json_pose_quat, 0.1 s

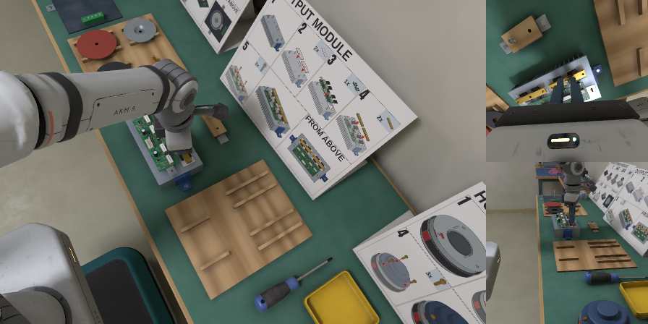R 499 178 915, 0 1 -100, -36 -93 -1, 13. Camera 389 -139 1581, 29 29 -91, 85 -51 11
{"arm": {"position": [0.499, 0.178, 0.915], "rotation": [0.004, -0.983, 0.183, -0.001], "gripper": 0.013}}

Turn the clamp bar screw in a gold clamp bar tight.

{"arm": {"position": [0.499, 0.178, 0.914], "rotation": [0.000, -0.999, -0.047, -0.005]}}
